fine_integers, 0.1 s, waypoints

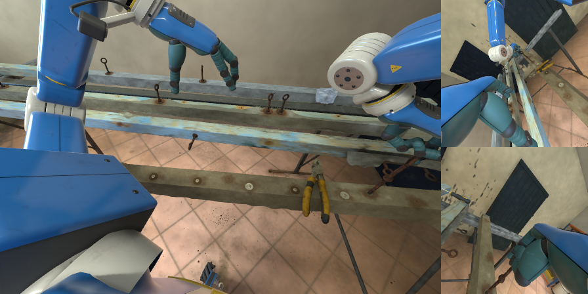R 492 -188 1251, 4 -34 -94, -17 -93 33, 0, tips 21 44 80, 17 52 126, 6 44 74. L 401 228 1341, 19 1 -98, -50 86 -9, 96, tips 15 13 123, 21 -106 124, 4 -107 125. Camera 126 39 1508, 61 33 -72, 48 -88 0
49190,-18839,125101,27898,-2251,906,0,2112,4399,8024,1654,5163,12568,631,4361,7430,40138,22808,134110,-7712,28474,-570,9600,1498,1263,12273,2118,-10559,12426,401,-10655,12502

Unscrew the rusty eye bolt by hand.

49024,-18678,125141,27874,-2214,920,30,2064,4445,8031,1661,4815,12455,623,4342,7421,39990,22905,134152,-7693,28457,-564,9600,1509,1222,12238,2128,-10549,12359,406,-10665,12498
